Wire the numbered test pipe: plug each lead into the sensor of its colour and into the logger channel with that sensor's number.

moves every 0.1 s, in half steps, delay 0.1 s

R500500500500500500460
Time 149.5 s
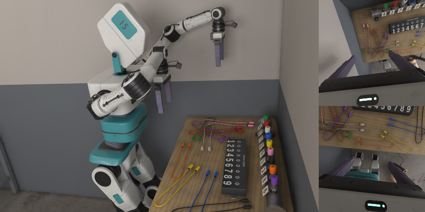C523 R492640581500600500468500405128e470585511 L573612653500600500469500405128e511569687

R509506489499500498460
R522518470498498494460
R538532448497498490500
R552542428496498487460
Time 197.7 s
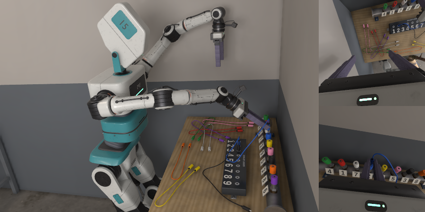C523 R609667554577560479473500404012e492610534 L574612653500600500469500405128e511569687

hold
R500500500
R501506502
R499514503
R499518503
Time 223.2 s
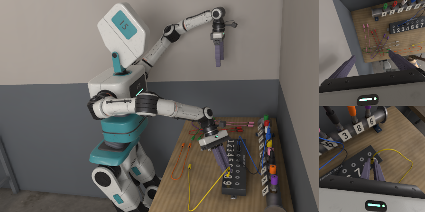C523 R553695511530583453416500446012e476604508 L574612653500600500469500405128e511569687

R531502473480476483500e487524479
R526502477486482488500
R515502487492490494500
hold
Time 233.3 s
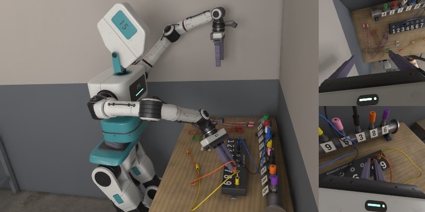C523 R561695517545573449425500434012e479610510 L574612653500600500469500405128e511569687

R507502496497498497500
R500500500
hold
hold
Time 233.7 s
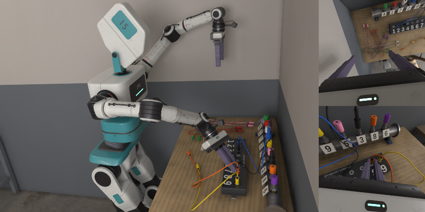C523 R563695516548571448427500432012e479611510 L573612653500600500469500405128e511569687

hold
R499508503
R499516503
R501520502
R500518500
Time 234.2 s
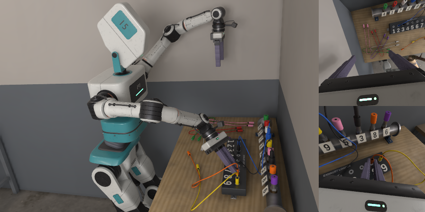C523 R563697516548571448426500432012e480612510 L573612653500600500469500405128e511569687

R500516500
R498516501
R498516501
hold
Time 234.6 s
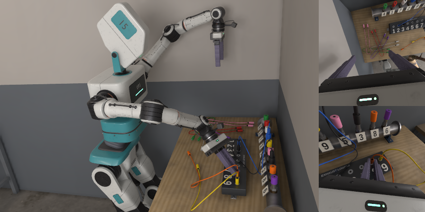C523 R563699516548570447426500433012e480614511 L573612653500600500469500405128e511569687

hold
R499520503
R499526503
R499532503
R498536501
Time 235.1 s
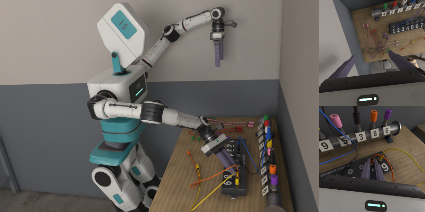C523 R563700516548569447426500433012e481615511 L573612653500600500469500405128e511569687

R499530503
R499528503
R498516501e500498500
R498506501e497492497
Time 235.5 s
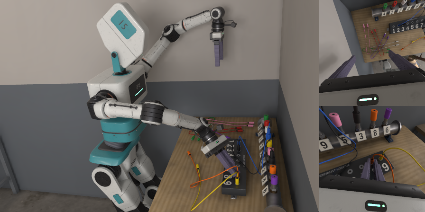C523 R563701516549569446426500433012e481616511 L573612654500600500469500405128e511569687

R500504500e497494497
hold
hold
hold
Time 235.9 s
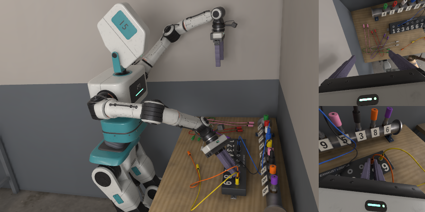C523 R563701516548570448426500432012e481614511 L573612653500600500469500405128e511569687

R500500500500500500500
hold
hold
hold
R500500500500500500515
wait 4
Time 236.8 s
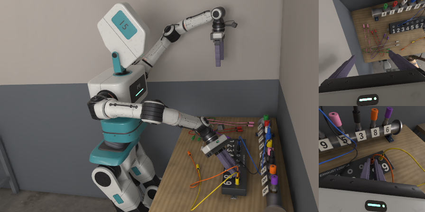C523 R563701516548570448426500432025e481614511 L573612653500600500469500405128e511569687

hold
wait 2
R489492512503500501500
R478482524
R471476535
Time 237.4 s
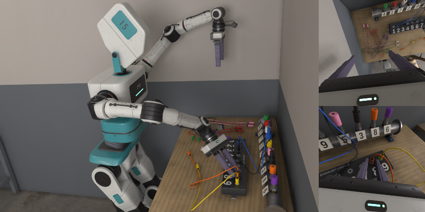C523 R562700517548571448426500432027e480613511 L574612653500600500469500405128e511569687

R466478543501502502500
R458482552509506508500
R451488562518512517500
R442494575531518526500
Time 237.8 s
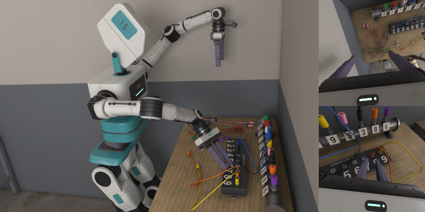C523 R554695526545574450425500434027e480609511 L574612653500600500469500405128e511569687

R434498589540522531500
R432502594546524531500
R433504598548526531500
R433506599549526528500
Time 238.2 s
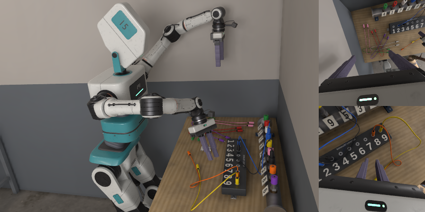C523 R541694545521592468416501446027e480609512 L573612653500600500469500405128e511569687

R434510601550526526500
R437512603552526523500
R440514599552526519500
R448518586547524516500e481542475
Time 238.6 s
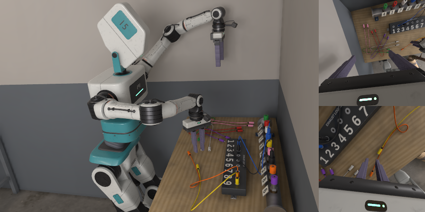C523 R526696567499600502407500464027e479615509 L573612653500600500469500405128e511569687

R460522572540518512500
R474530550532514508500
R483536531525512505500
R492524513513506502500
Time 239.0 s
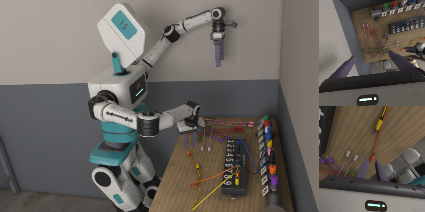C523 R517701583493594533402500478027e475624504 L573612653500600500469500405128e511569687

R497508505
hold
hold
R499518498500504500500
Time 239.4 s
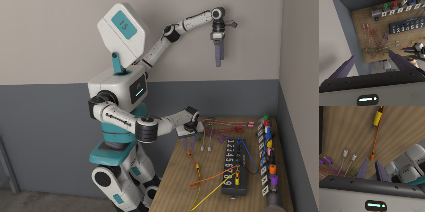C523 R516704585493592538402500481027e473628502 L574612653500600500469500405128e511569687

R499534498500510500500
R500534500
R502526499
R502518499
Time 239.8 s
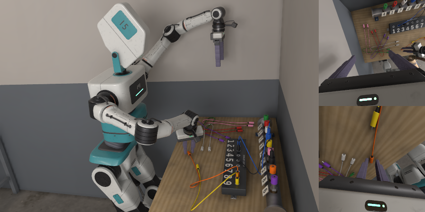C523 R516709585494592539401500485027e473630502 L573612653500600500469500405128e511569687

R500512500
hold
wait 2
R500504500500500500473
hold
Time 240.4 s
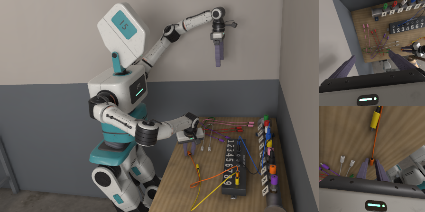C523 R516712584494592539401500485027e473632502 L573612653500600500469500405128e511569687

hold
hold
hold
hold
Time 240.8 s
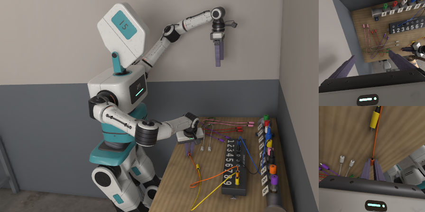C523 R516712584494592539401500485013e473632502 L573612653500600500469500405128e511569687

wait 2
R502484499
R505462496497500499500
R513442483489498499500
R525432467479494499500
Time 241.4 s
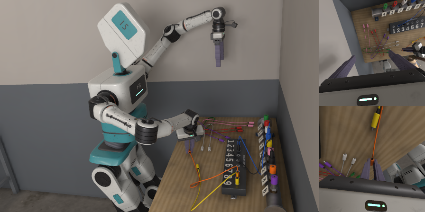C523 R517706584495593537401500485013e473630502 L574612653500600500469500405128e511569687

R542428442467492496500
R561430421460490492500e524428530
R572440409455490490500e525428538
R576450404455490490500
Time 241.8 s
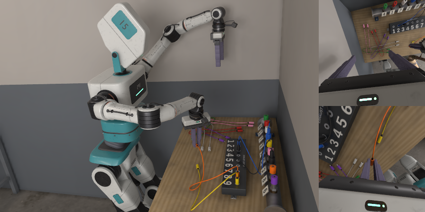C523 R528691570497599512402500478013e477616506 L573612653500600500469500405128e511569687

R579454401455490490500
R580458398456490487500
R582462398455488485500
R584464397455488485500
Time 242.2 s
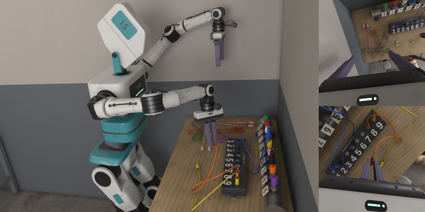C523 R545681548506598479404500471013e482606515 L574612653500600500469500405128e511569687

R585466399455488483500
R585468399456488483500
R587468398456490481500
R587468398456488481500
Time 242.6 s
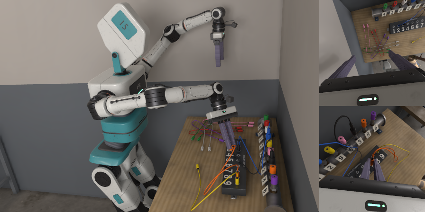C523 R563673525519584450407500463013e485603522 L573612653500600500469500405128e511569687

R587472398456488481500
R585474399458488480500
R580480404460488479500
R573488415462488479500
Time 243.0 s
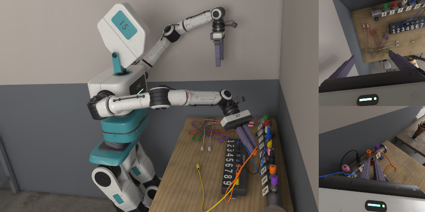C523 R582666503534561428410500457013e489606528 L574612653500600500469500405128e511569687

R554500434467488481500e511546507
R534510457475490487500e501542497
R516510478487494492500
R506506494
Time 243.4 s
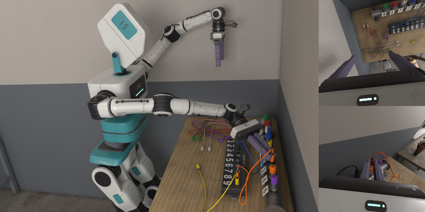C523 R592666490545540420413500451013e491616530 L574612653500600500469500405128e511569687

hold
hold
hold
hold
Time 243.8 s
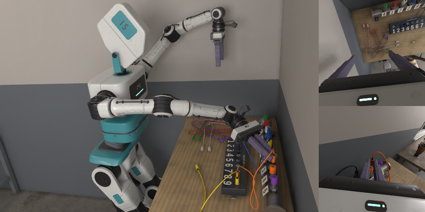C523 R592666490546539420413500451013e491617530 L574612653500600500469500405128e511569687

R500502500
hold
R500502500
hold
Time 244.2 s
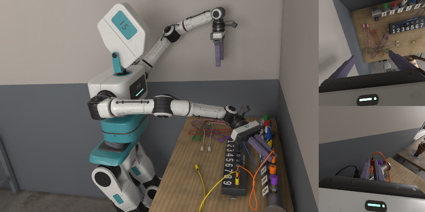C523 R592666490546539420413500450013e491617530 L574612653500600500469500405128e511569687

hold
hold
R498510501
R499520503
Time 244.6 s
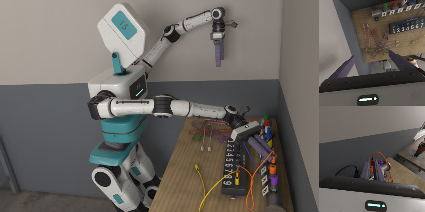C523 R592667490546539420413500450013e491617530 L573612653500600500469500405128e511569687

R499522503
R500518500
R500520500
R500528500
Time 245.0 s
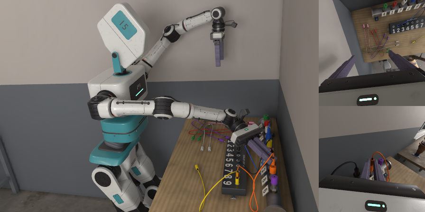C523 R592670490546538420413501450013e491619531 L573612653500600500469500405128e511569687

hold
R498524501
hold
hold
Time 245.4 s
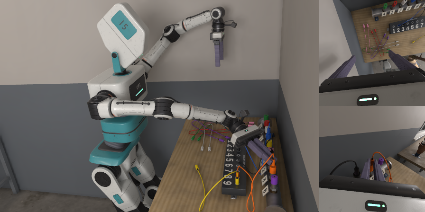C523 R592670490546537419413501450013e492620532 L573612653500600500469500405128e511569687

R498526501
R498530501
R498534501
R498536501
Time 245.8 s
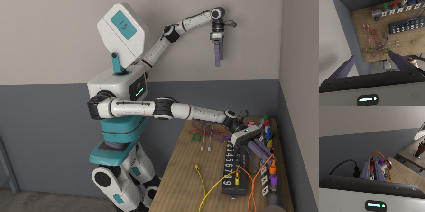C523 R592671490546536419413501451013e492621532 L573612654500600500469500405128e511569687

hold
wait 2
R498534501
R498538501
hold
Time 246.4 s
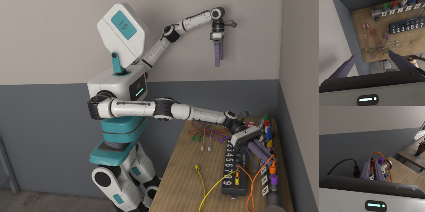C523 R592672490546536419413501451013e492622532 L573612654500600500469500405128e511569687

R498536501
R498522501
R500508500
R500506500
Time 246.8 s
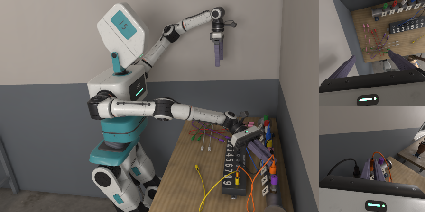C523 R592672490546536419413501451013e492621532 L573612653500600500469500405128e511569687

hold
hold
R500500500500500500500
hold
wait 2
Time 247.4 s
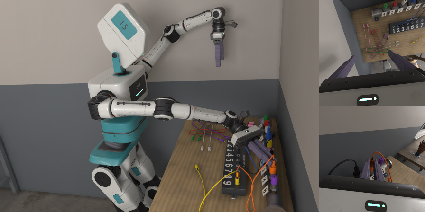C523 R592672490546538420413500450013e492620532 L573612653500600500469500405128e511569687

R500500500500500500514
hold
hold
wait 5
R500500500501500502500
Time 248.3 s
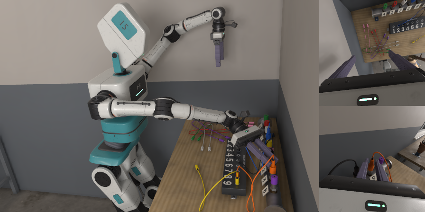C523 R592672490546538420413500450027e492620531 L573612653500600500469500405128e511569687

hold
hold
R500498500
hold
hold
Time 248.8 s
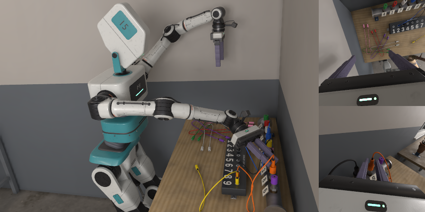C523 R592672490546539420413500450027e492620532 L573612653500600500469500405128e511569687

hold
R499500498502500499473
hold
R500500500500500500500
hold
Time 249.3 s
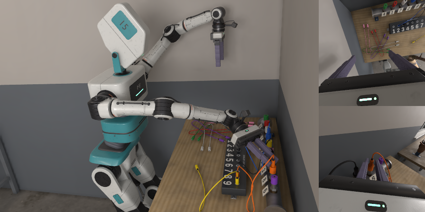C523 R592671490546539420413500450017e491620531 L573612653500600500469500405128e511569687

hold
hold
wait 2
R499514503
R499526503
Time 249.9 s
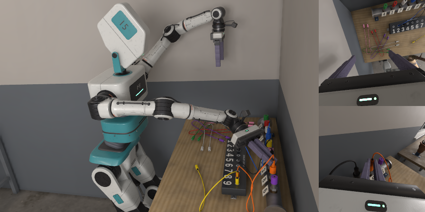C523 R592671490546539420413500450013e492620531 L573612653500600500469500405128e511569687

R497536503
R497546503506500504500
R499548503514500510500
R498548501521500512500
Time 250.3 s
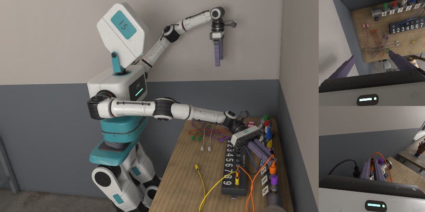C523 R592671490546536419413501451013e492622532 L573612654500600500469500405128e511569687

R499548503511500507500
R497546505498500501500
R496546506492498496500
R496546506492498496500
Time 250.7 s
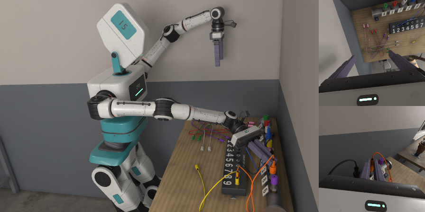C523 R592671490546534418413501451013e492622533 L573612654500600500469500405128e511569687

R497546505506500504500
R497542503519500515500
R499528503519500515500
R498510501
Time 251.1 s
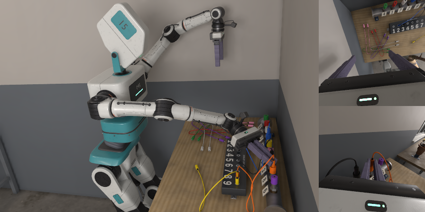C523 R592671490547534418413500451013e492623533 L573612654500600500469500405128e511569687

R499508503
R497506503
hold
hold
R500500500500500500500
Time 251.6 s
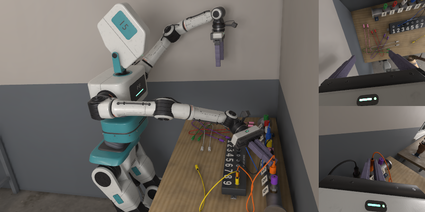C523 R592671490546538419413500451013e492621532 L574612653500600500469500405128e511569687

hold
hold
hold
R500500500500500500514
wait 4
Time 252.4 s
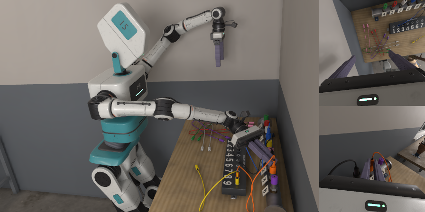C523 R592671490546537419413500451016e492621532 L573612653500600500469500405128e511569687

hold
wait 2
R488498516503500501500
R476496535
R468494544503500501500
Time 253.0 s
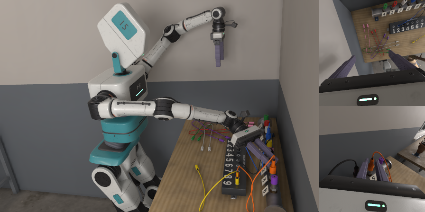C523 R591671491546538420413500451027e492620531 L574612653500600500469500405128e511569687

R460500546503502503500
R449508550515506508500
R438516556528508514500
R425526560540514521500
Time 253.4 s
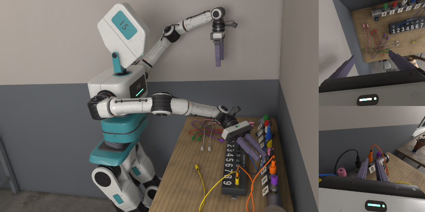C523 R583672502543544421412500452027e490613528 L574612653500600500469500405128e511569687

R417536567550518526500
R413540570557518526500
R412542571559516525500
R411542569560516523500
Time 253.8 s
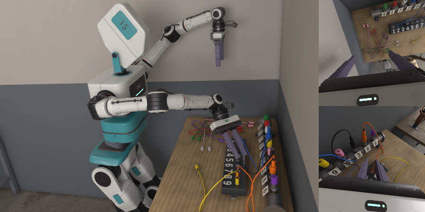C523 R565678516526574438408501462027e485608520 L574612653500600500469500405128e511569687

R411542569559518521500
R412542571561518520500
R412542573562518518500
R416544571562518516500
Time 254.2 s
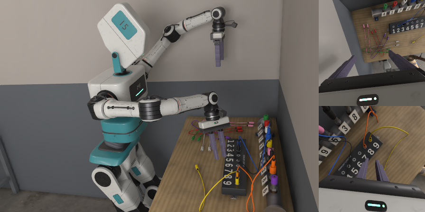C523 R546687531507596475404501473027e478611508 L573612653500600500469500405128e511569687

R419544568561518514500
R429542561556516511500
R443542552549514507500
R462544538539512504500
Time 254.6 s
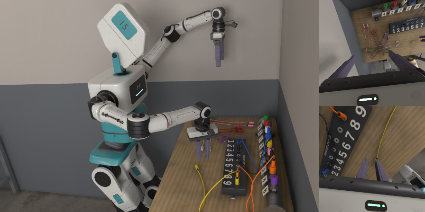C523 R528696546498598518401500486027e466621495 L573612653500600500469500405128e511569687

R478542522528508503500
R490526509515504501500
R497508503
hold
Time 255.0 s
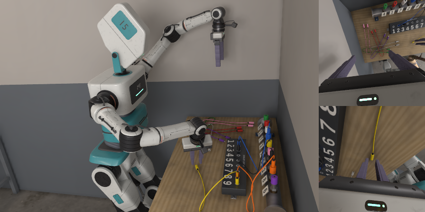C523 R523704551497592539400500492027e459630491 L574612653500600500469500405128e511569687

hold
R502518499
R502534499501502502500
R500536500e503508503
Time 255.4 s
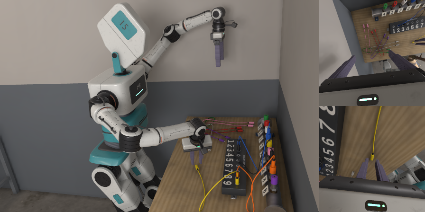C523 R523705551497592539400500492027e459630491 L573612653500600500469500405128e511569687

R500526500
R500516500
R500512500
R500506500
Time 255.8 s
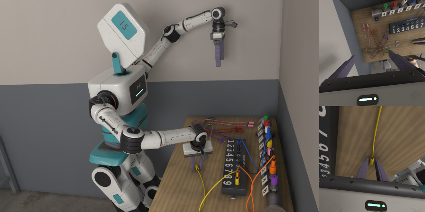C523 R523711551497592539400500493027e460632492 L573612653500600500469500405128e511569687

hold
hold
R500504500500500500474
hold
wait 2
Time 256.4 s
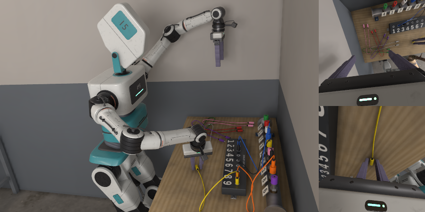C523 R523712551497592539400500493027e459632492 L573612653500600500469500405128e511569687

hold
hold
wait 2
R500484500
R500466500498498501500
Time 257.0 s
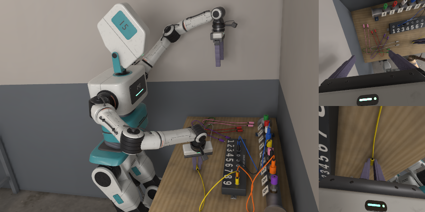C523 R523712551497592539400500493013e459632492 L573612653500600500469500405128e511569687

R507452496491496499500
R513448494485490499500
R523446494476484497500
R537444492467480496500
